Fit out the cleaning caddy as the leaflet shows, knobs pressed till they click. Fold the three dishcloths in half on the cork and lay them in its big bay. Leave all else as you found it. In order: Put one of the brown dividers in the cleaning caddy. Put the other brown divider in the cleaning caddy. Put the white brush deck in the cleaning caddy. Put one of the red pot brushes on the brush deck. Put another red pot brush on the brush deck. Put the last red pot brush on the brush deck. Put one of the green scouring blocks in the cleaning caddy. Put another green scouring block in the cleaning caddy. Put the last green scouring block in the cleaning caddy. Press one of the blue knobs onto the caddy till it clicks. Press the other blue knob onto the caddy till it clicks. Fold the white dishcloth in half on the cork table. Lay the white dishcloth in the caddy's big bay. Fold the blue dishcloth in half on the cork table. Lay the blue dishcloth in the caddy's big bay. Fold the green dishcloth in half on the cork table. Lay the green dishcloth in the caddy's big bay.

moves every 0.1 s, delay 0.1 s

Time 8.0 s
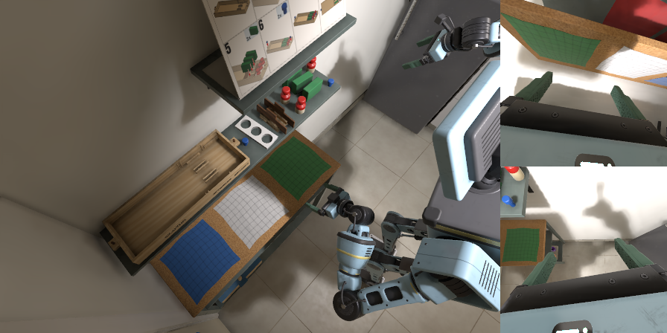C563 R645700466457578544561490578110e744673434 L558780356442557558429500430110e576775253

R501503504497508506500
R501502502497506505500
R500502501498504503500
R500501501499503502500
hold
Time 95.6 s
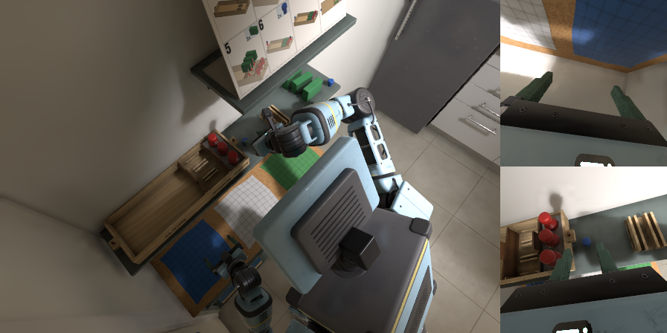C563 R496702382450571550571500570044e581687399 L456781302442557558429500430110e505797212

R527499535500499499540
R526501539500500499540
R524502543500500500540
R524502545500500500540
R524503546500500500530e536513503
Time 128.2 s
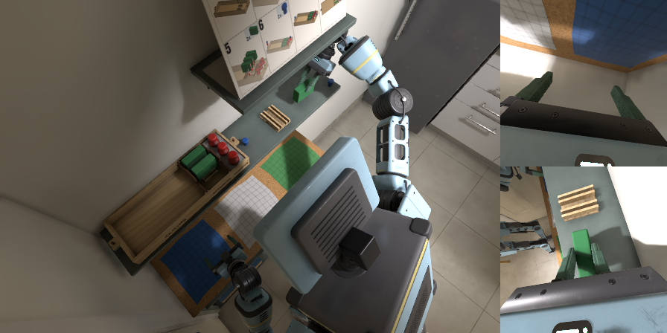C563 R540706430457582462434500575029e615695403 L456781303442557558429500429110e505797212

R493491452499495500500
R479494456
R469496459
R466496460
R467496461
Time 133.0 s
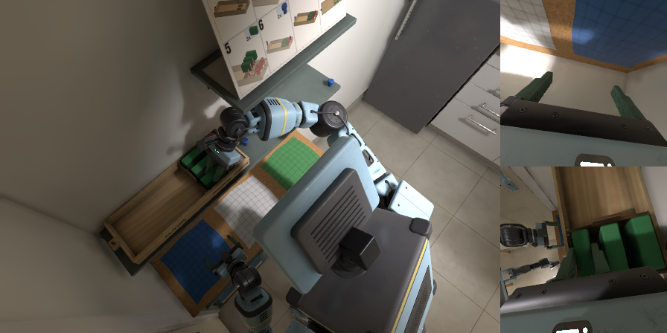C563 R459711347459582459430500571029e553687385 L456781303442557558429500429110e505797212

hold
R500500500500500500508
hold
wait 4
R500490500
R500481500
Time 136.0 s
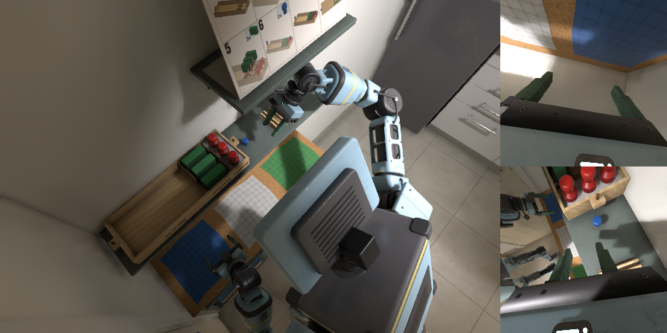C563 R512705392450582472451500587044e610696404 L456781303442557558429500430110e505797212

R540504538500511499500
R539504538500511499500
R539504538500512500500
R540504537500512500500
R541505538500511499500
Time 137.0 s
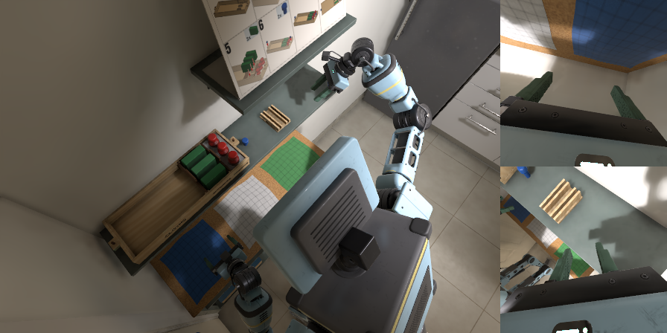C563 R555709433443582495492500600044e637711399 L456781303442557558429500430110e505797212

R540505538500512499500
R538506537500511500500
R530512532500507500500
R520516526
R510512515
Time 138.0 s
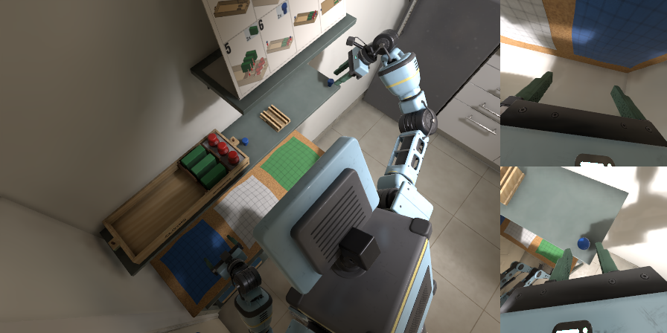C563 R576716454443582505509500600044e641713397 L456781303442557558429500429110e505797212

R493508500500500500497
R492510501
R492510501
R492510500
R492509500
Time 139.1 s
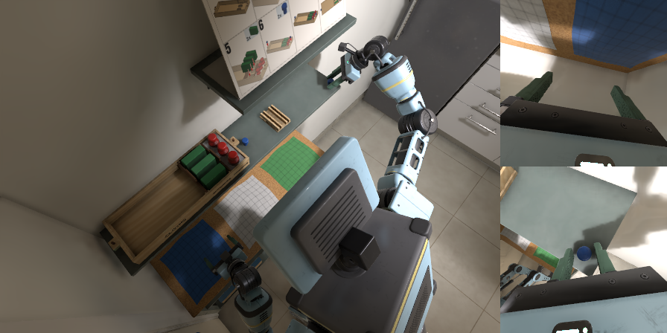C563 R570722455443582505509500600039e641714397 L456781303442557558429500429110e505797212

R500500500500500500500
hold
hold
hold
R498489498
R493479494500499500500
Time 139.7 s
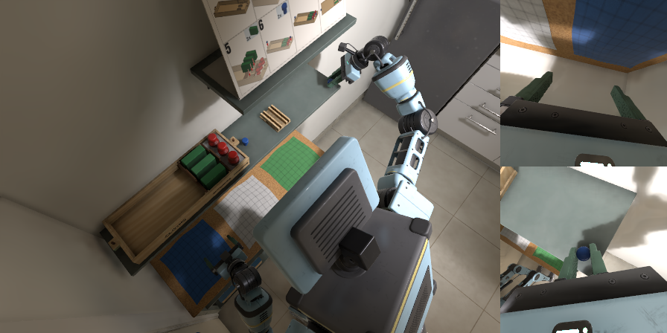C563 R570722455443582505509500600023e640714397 L456781303442557558429500429110e505797212

R478481484500494500500
R464489474500489500500
R456493468500486500500
R455494467500485500500e482490506
R456494467499485500500
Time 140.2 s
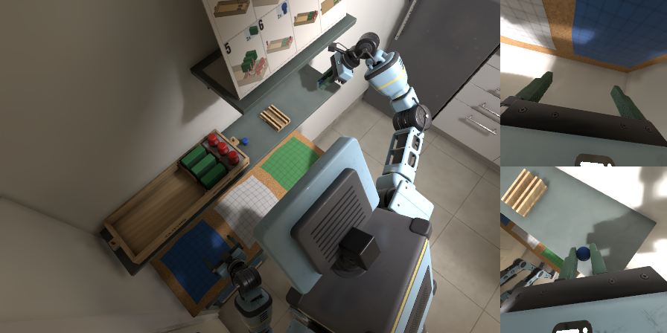C563 R554714443443582496493499600023e632709401 L456781303442557558429500429110e505797212

R456493468500485500500
R456494468500485500500
R456494468500486501500
R456494468499486501500e470486505
R457493468500486500500e467486504
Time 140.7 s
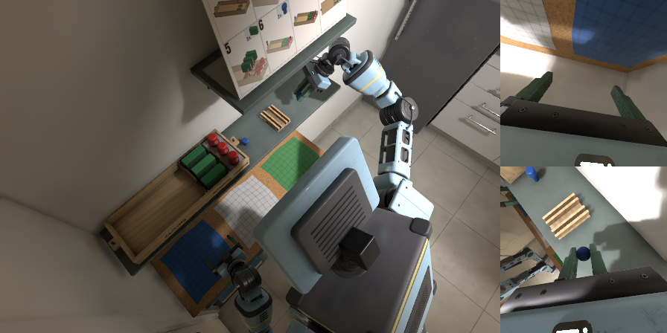C563 R531711425446582481466500594023e617703405 L456781303442557558429500429110e505797212

R457492468500486500500e464489503
R457494468500485500500e460490502
R456494468500485500500e458488499
R457494468500486500500e456489497
R457494468500486501500e456489494
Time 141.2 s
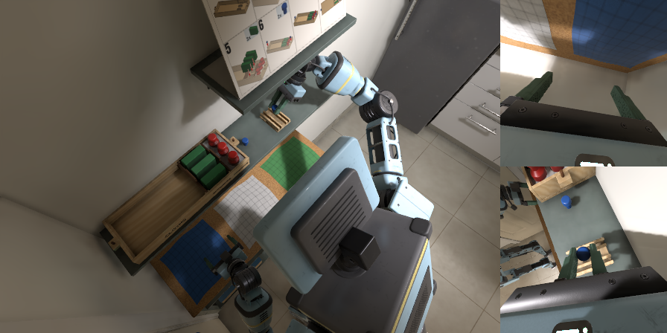C563 R507707407454582467441500581023e595697405 L456781303442557558429500429110e505797212

R459495469500487501500
R466496474500492500500
R474498480500497500500
R478499484
R478499484
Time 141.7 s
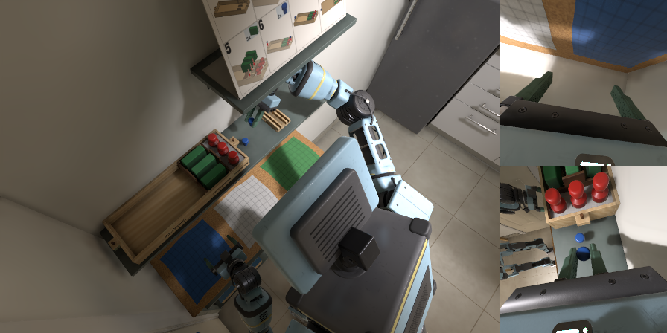C563 R489705393460582460429500571023e578693400 L456781303442557558429500429110e505797212

R478500484
R479500484
R487500490
hold
hold
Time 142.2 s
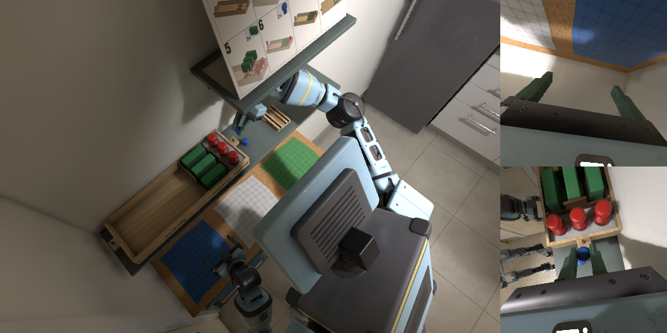C563 R479705386460582460430500571023e571692397 L456781302442557558429500429110e505797212

hold
R495500495
R490501490
R488501488
R490501490
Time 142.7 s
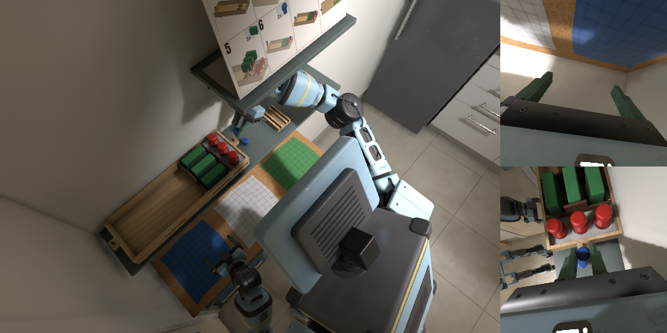C563 R477705384460582460430500571023e568692396 L456781303442557558429500429110e505797212

R494501493
hold
R500500500
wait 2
R500501500
R500503500
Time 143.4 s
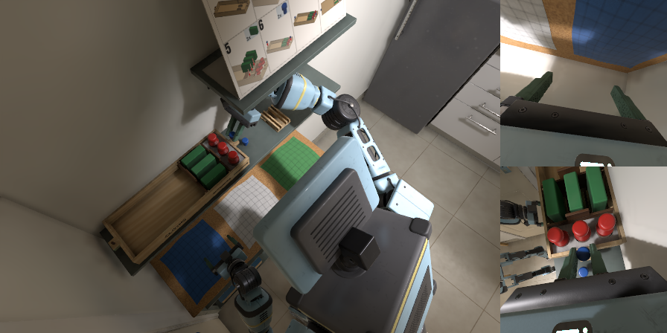C563 R475705381460582460430500571023e567692396 L456781303442557558429500429110e505797212

R500504501
R500503501
R500503500
R500504500
R500500500500500500500
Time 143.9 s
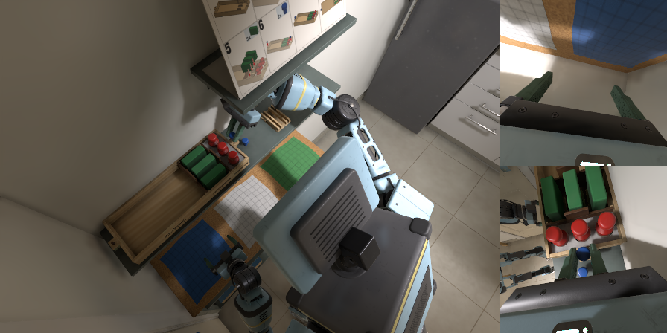C563 R475707382459582460430500571023e567693396 L456781303442557558429500429110e505797212

hold
hold
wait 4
R500501499
R500503499
R500504500
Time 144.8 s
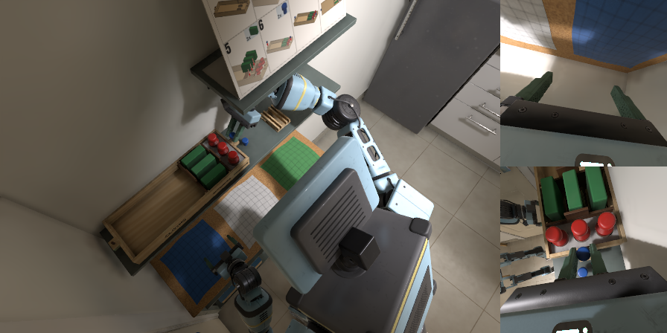C563 R475707381459582460430499571023e567693396 L456781303442557558429500429110e505797212

R500505500
hold
R500501500
R500502500
R500503500
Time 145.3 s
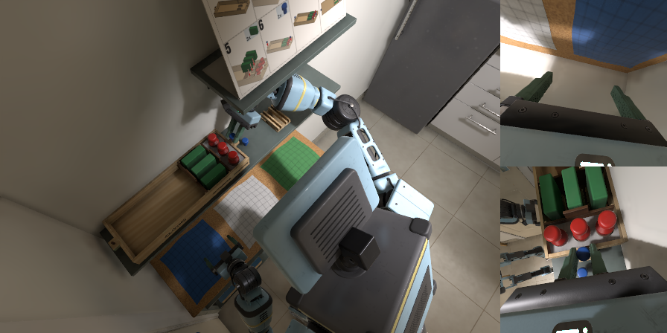C563 R475708381459582460430500571023e567694397 L456781303442557558429500429110e505797212

R500504500
R500504500
R500504500
R500505500
hold
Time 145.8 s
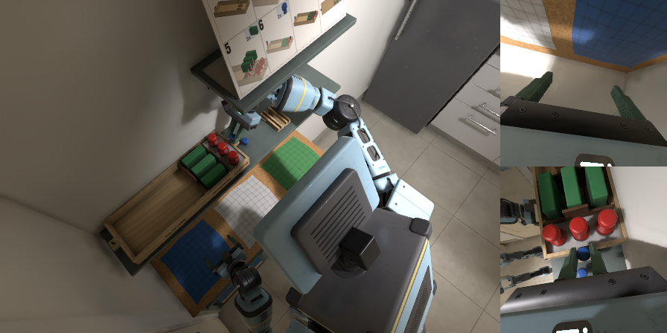C563 R475709381458582460430499571023e568694397 L456781302442557558429500429110e505797212

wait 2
R500504499
R499504500
R500504501
hold
R501504500
hold
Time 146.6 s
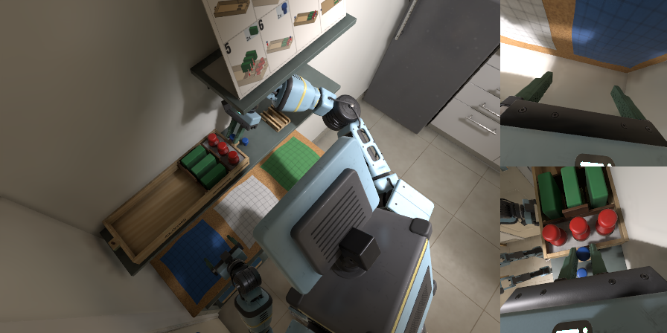C563 R475709381458582460430499571023e568694397 L456781302442557558429500429110e505797212

R501505500
R501504499
hold
R500504498
hold
R499504498
hold
R498504499
hold
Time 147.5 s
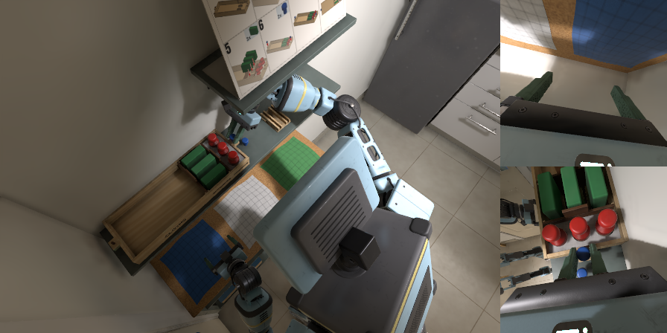C563 R475709381459582460430499571023e568694397 L456781303442557558429500429110e505797212

R498504500
R498504501
R499504501
R499505502
R500505502
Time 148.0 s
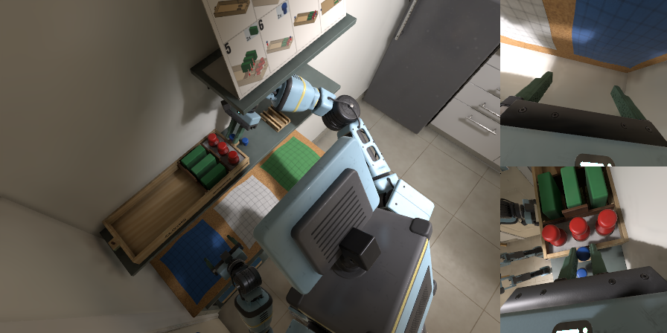C563 R474709381459582460430500571023e567694397 L456781302442557558429500429110e505797212

R501504502
R502505502
hold
R503504502
R503504501
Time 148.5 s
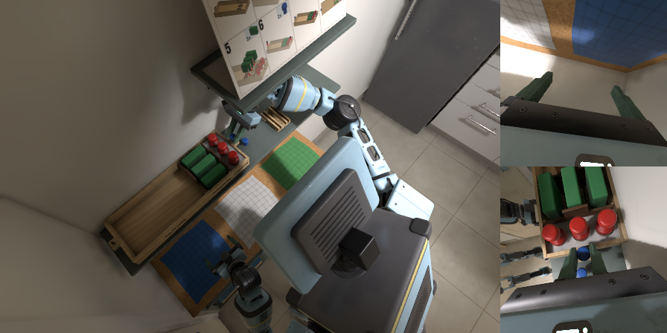C563 R475709382458581460430499571023e568695397 L456781302442557558429500429110e505797212

R504504500
R504504499
hold
hold
R502504499500500498500
R500504500500501498500
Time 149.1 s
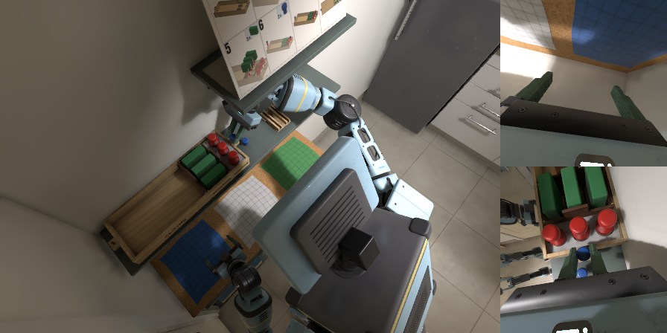C563 R475709382458581460430499571023e569695398 L456781302442557558429500429110e505797212

R499504500
R498503501
R497504501500501499500
hold
hold
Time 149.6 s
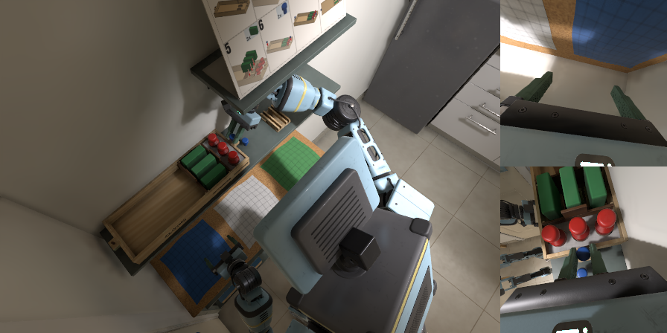C563 R474709382458582461431500573023e568694397 L456781302442557558429500429110e505797212

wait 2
R497504500
R496505499
R495505499
hold
R493504499
R492505499
R493505500
R496505500500499500500
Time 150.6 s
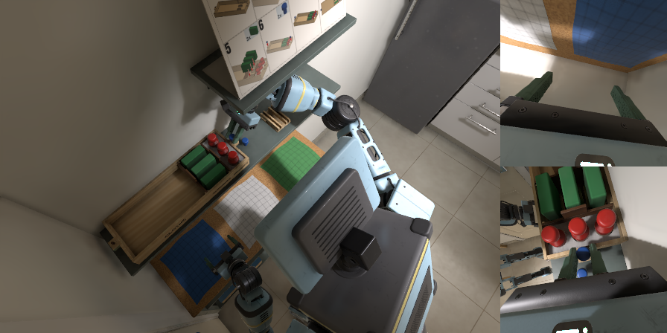C563 R474709382459582461431500573023e567694396 L457780303442557558429500429110e505797212

R498506500500499499500
R498507500
R498508500500500498500
R498509500
R499510500
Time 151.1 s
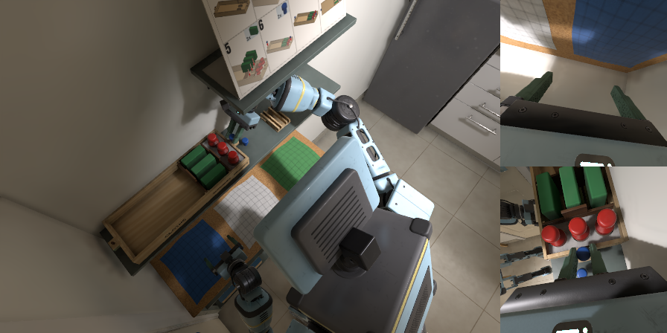C563 R474709382460583460431501572023e566694396 L456780302442557558429500429110e505797212

hold
R499511500
R499513501
R499514501499500499500
R499501501500500500500
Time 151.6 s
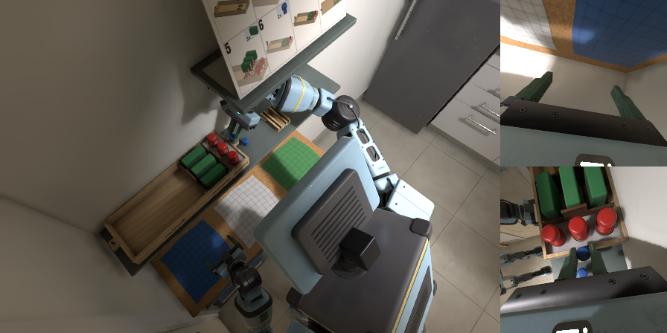C563 R474710382459582460431501572023e567695397 L456780302442557558429500429110e505797212

hold
hold
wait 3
R499500501
hold
R500499500
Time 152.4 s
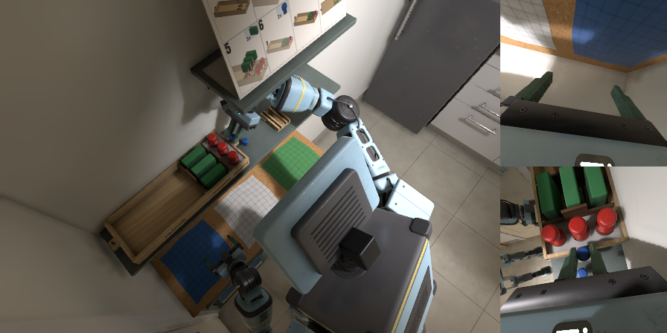C563 R474710382459582460431501572023e567695397 L456781303442557558429500429110e505797212

hold
hold
hold
hold
hold
R500499500500500500515
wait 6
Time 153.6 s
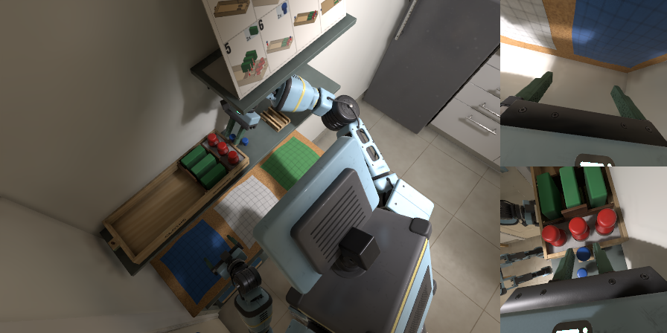C563 R474709382459582460431501572038e567694397 L456781303442557558429500429110e505797212

hold
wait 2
R503494504
R507487507
R509483508
R508485508
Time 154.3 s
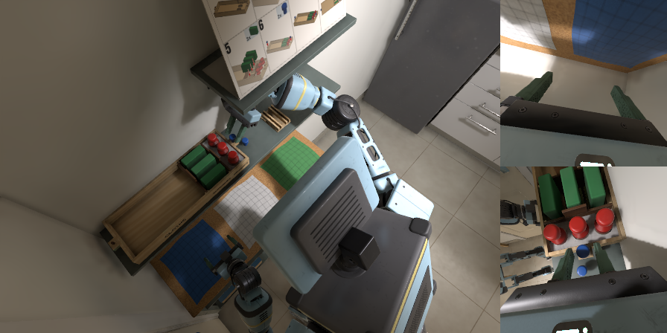C563 R476706383460582460431501572038e568693396 L456781303442557558429500429110e505797212

R505491505
hold
R500500500
hold
R501501500500500500504
R505507502497502503500
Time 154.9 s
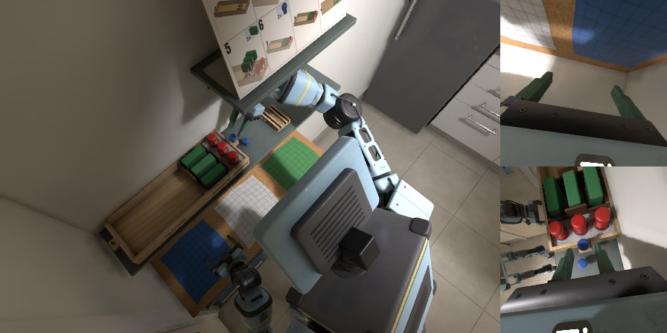C563 R478702385460582460431501572038e568692396 L456781303442557558429500429110e505797212

R510512505494504507500
R514514507493506510500
R515514505493506510500
R514514504493505509500
R513513504493505509500
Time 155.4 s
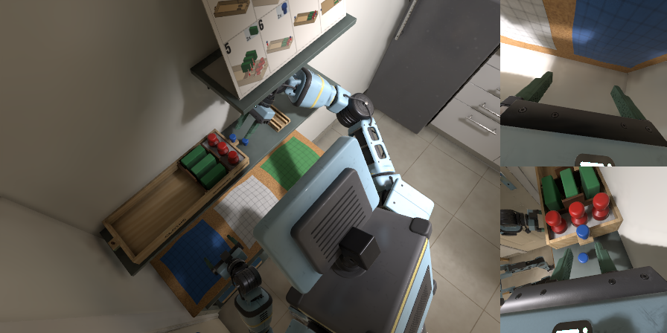C563 R485710388444569455438500578042e585703405 L456781303442557558429500430110e505797212

R514514505493505509500
R514513505493505509500
R508507503496503506500
R502502501
hold
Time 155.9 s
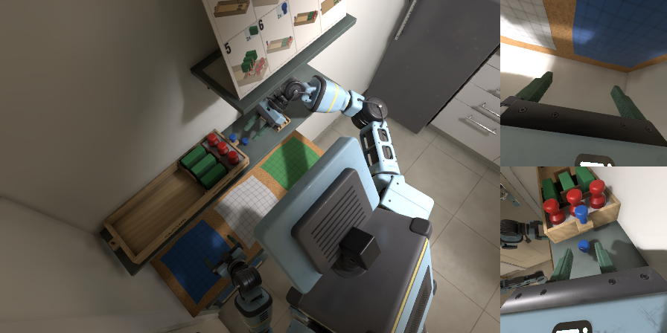C563 R490714389433558454443499582042e598710407 L456781303442557558429500429110e505797212

hold
hold
hold
R496505498499500500494
R493509495
